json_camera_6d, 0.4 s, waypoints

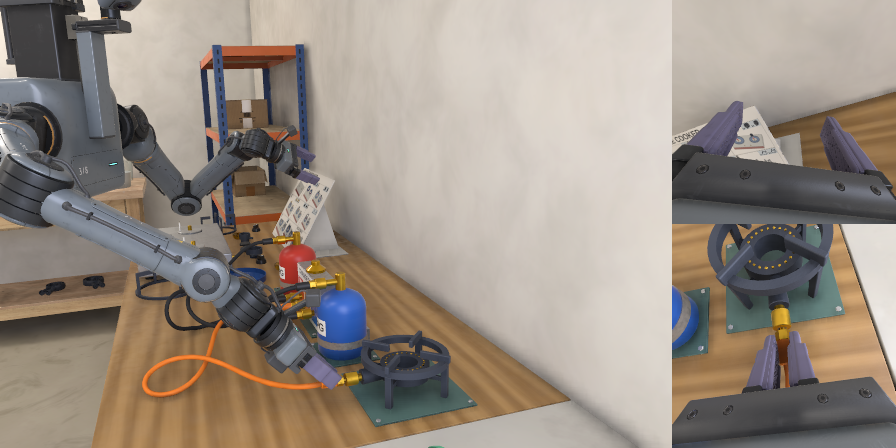R -12 267 973, 67 65 35, 30 19 -94, 15. L -75 -174 1743, 79 30 53, 15 75 -64, 94. Base. Camera 1344, -3 -98 -21
{"right": {"position": [-0.012, 0.267, 0.973], "rotation": [0.676, -0.734, 0.066, 0.297, 0.189, -0.936], "gripper": 0.015}, "left": {"position": [-0.075, -0.174, 1.743], "rotation": [0.595, -0.585, -0.551, 0.146, 0.753, -0.642], "gripper": 0.094}, "base": [0.000, 0.000, 0.000]}

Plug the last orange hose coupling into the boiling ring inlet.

{"right": {"position": [0.010, 0.256, 0.983], "rotation": [0.650, -0.758, 0.056, 0.303, 0.191, -0.933], "gripper": 0.000}, "left": {"position": [-0.077, -0.173, 1.742], "rotation": [0.596, -0.585, -0.550, 0.145, 0.752, -0.643], "gripper": 0.094}, "base": [0.000, 0.000, 0.000]}
